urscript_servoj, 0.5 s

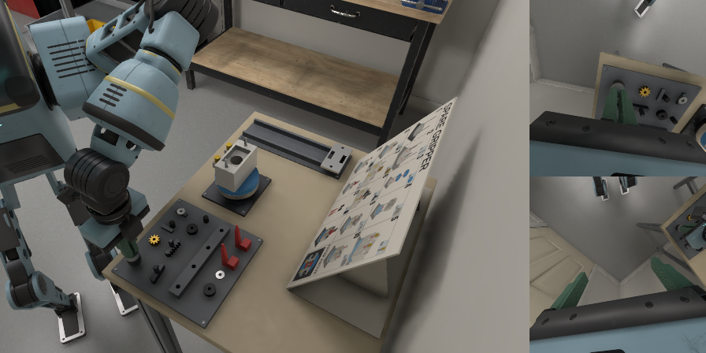R joints 159 18 -86 86 -54 107 -105, 429 -55 1185, 0 0 -100, 0 100 0, 110. L joints -12 143 38 120 -65 58 -89, 444 223 914, 1 0 -100, -54 84 0, 5. Torso joints 355. Base. Camera 904 254 1554, -59 34 -74, 47 88 3
servoj([2.7673, 0.3155, -1.4958, 1.4976, -0.9411, 1.8653, -1.8369]) # right
rq_move(0) # right
servoj([-0.2163, 2.4896, 0.6633, 2.0968, -1.1293, 1.0168, -1.5521]) # left
rq_move(243) # left
set_torso([0.355])
set_base([0.000, 0.000, 0.0000])

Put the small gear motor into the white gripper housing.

servoj([2.7679, 0.3149, -1.4954, 1.4965, -0.9410, 1.8657, -1.8374]) # right
servoj([0.0329, 2.1986, 0.6068, 2.1356, -1.0968, 1.2958, -1.7376]) # left
rq_move(255) # left
set_base([0.000, 0.000, 0.0001])
